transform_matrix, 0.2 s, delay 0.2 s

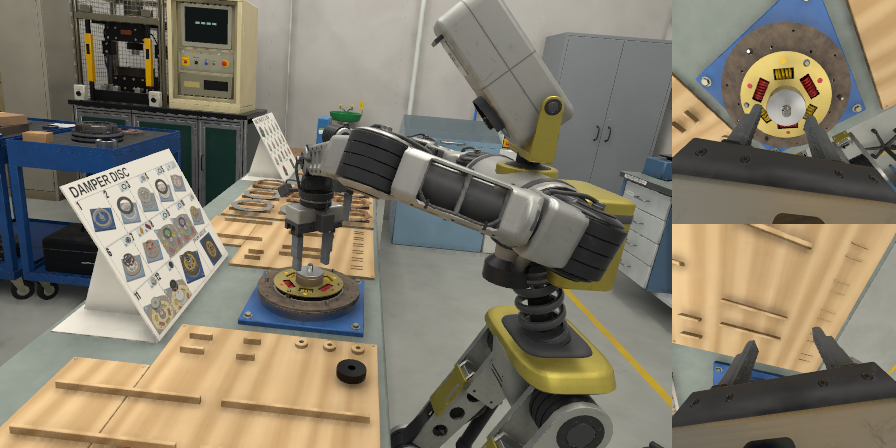R 365 -371 104, 0 0 -100, -91 -42 0, 77. L 409 -87 90, 0 0 -100, -80 -60 0, 60. Base. Camera 412 813 457, -5 -95 -30, -100 3 8
right matrix: 0.415 -0.910 0.002 0.365 -0.910 -0.415 0.000 -0.371 0.001 -0.002 -1.000 0.104; gripper: 0.077
left matrix: 0.602 -0.799 0.003 0.409 -0.799 -0.602 0.000 -0.087 0.002 -0.002 -1.000 0.090; gripper: 0.060
base: 0.000 0.000 0.000

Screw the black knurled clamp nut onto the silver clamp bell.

right matrix: 0.415 -0.910 0.002 0.365 -0.910 -0.415 -0.001 -0.371 0.002 -0.002 -1.000 0.104
left matrix: 0.895 -0.447 0.001 0.386 -0.447 -0.895 -0.005 -0.007 0.003 0.004 -1.000 0.093
